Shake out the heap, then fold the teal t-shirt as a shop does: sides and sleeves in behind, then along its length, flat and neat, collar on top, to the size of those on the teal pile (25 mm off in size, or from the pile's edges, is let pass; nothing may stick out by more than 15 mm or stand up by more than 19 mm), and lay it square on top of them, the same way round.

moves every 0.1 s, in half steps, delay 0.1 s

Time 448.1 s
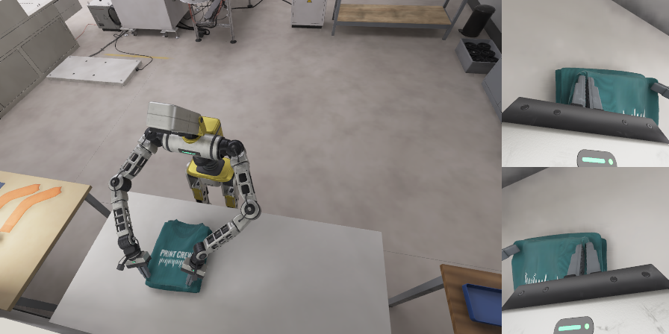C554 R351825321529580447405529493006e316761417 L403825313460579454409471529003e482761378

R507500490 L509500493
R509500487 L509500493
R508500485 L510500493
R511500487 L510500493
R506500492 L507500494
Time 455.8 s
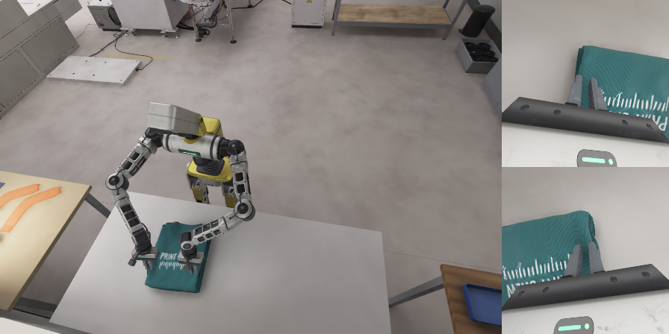C554 R354821333495593463400496503014e321749411 L410821327498593462401504515014e475755374

R512502603519490501500 L510500603520504498500
R513502604519490501500 L509500606520504498500
R513500604520490498500 L509502606520504496500
R512500601520490498500 L510502603520504496500
R510502595520490498500e475488522 L509500597520504496500
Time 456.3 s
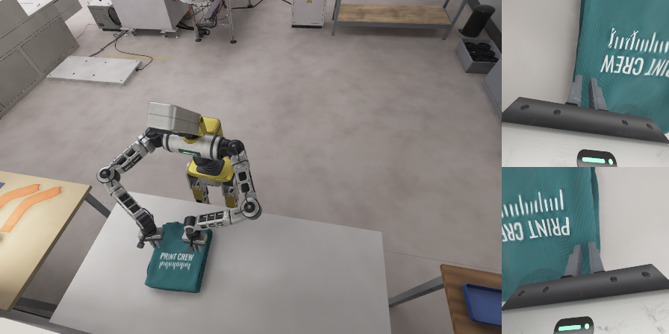C554 R357821360498598479400496492014e309745419 L412821355499598479402503519014e483755376

R510502587520490498500 L508500587520502496500
R509500574521490500500 L507502577520502498500e502500501
R508502558521488500500 L507502560520504498500e504500501
R506502542518490499500 L504502545518504497500
R503506526512494499500 L504506528
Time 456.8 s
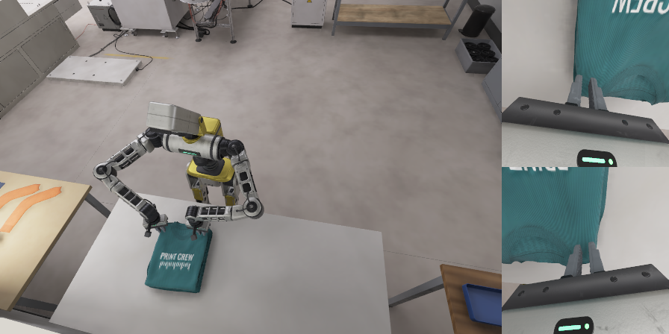C554 R359821380499600496402499482014e304743423 L414821375500600497403501523014e485756377

R502514516 L503512518504502499500
R503524510 L503524512
R502530506 L502532508
R501536504 L500536506
R501536504 L499534504
